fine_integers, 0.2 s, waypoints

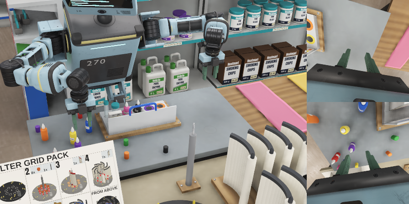R 563 -217 140, 6 0 -100, -1 100 0, 47. L 412 429 169, 0 0 -100, 0 100 0, 45. Base. Camera 1914 -425 1142, -78 30 -55, 34 94 2
56284,-21659,13998,-94,30859,-10,4661,41229,42879,16925,46,-31393,-30,4464,0,0,0

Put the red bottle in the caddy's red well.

58348,-26757,13293,-81,30667,76,4661,41227,42879,16933,47,-31389,-37,4463,2,-1,0
